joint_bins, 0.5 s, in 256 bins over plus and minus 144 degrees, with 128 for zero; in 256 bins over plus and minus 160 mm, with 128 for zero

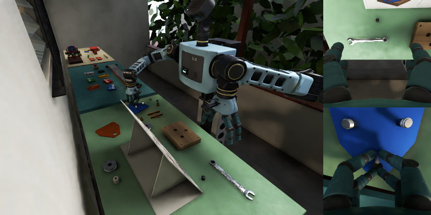R joints 28 72 -45 120 -111 85 -159, 379 -307 29, 0 0 -100, 93 37 0, 3, tips 19 -9 131, 19 10 131, -19 6 130, -19 -6 130. L joints 89 106 -69 127 -78 106 -67, 302 420 246, 0 0 -100, 0 -100 0, 112, tips 19 66 131, 19 -66 131, -19 -66 131, -19 66 131. Torso joints 730. Base. Camera 703 749 620, -40 -76 -50, -88 48 -2

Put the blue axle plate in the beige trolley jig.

128 130 130 126 137 126 124 0 128 133 125 128 119 122 128 120 123 128 136 123 128 128 128 128 128 128 128 255 128 128 128 128 128 128 128 128 128 128 128 128 128 128 128 128
